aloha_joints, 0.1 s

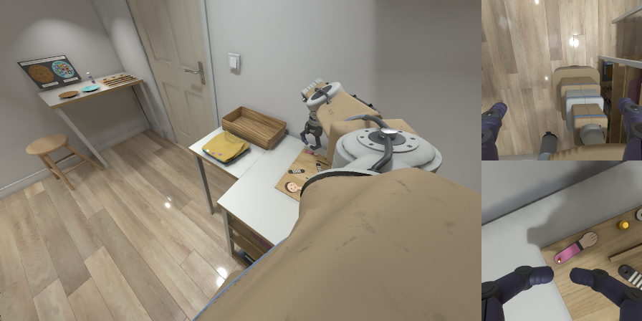R joints 77 67 -121 18 -64 32 -105, 211 -779 48, -5 -12 -99, -92 39 0, 16, tips 0 -17 130, 0 16 131. L joints 156 0 -137 82 -58 70 -105, 384 142 410, 0 0 -100, 0 -100 0, 126, tips 0 75 146, 0 -74 147. Torso joints 513. Base. Head -50 45. Camera 72 -66 584, 45 -54 -71, -77 -64 0
[2.718, 0.000, -2.383, 1.435, -1.005, 1.215, -1.838, 1.00, 0.000, 0.075, 0.146, 0.000, -0.074, 0.147, 1.348, 1.173, -2.120, 0.307, -1.125, 0.556, -1.832, 0.13, 0.000, -0.017, 0.130, 0.000, 0.016, 0.131, 0.513, 0.000, 0.000, 0.000, -0.874, 0.785]

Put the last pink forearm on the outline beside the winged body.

[2.718, -0.001, -2.383, 1.434, -1.005, 1.216, -1.838, 1.00, 0.000, 0.075, 0.146, 0.000, -0.074, 0.147, 1.316, 1.160, -2.164, 0.309, -1.068, 0.608, -1.773, 0.13, 0.000, -0.017, 0.130, 0.000, 0.017, 0.131, 0.513, 0.000, 0.000, 0.000, -0.871, 0.785]
